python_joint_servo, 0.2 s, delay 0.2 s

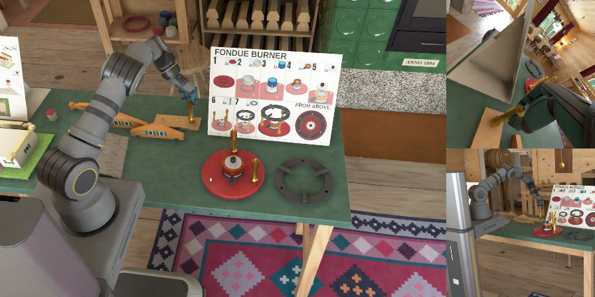R joints 24 58 31 66 121 -85 -49, 541 -147 105, 0 0 -100, -42 -91 0, 9, tips 13 24 104, 13 53 105, 6 37 54. Torso joints 572. Base. Camera -402 -422 936, 66 12 -74, 14 -99 -3
arm.servo_j([0.422, 1.018, 0.541, 1.155, 2.104, -1.492, -0.856])
arm.gripper.move(0.009)
arm.move_thumb(0.013, 0.024, 0.104)
arm.move_index(0.013, 0.053, 0.105)
arm.move_middle(0.006, 0.037, 0.054)
torso.move(0.572)
base.move(0.000, 0.000, 0.000)

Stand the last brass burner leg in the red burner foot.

arm.servo_j([0.618, 0.695, 0.595, 1.545, 2.134, -1.379, -0.915])
arm.gripper.move(0.000)
arm.move_thumb(0.014, 0.035, 0.101)
arm.move_index(0.015, 0.043, 0.101)
arm.move_middle(0.005, 0.037, 0.054)
